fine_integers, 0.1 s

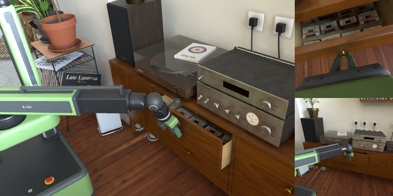R 551 619 76, -1 43 -90, 100 2 0, 21. Camera 1337 -6 920, -72 44 -53, 58 81 -10
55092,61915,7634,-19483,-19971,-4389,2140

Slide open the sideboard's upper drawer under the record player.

55262,56505,7623,-19517,-19989,-4363,0
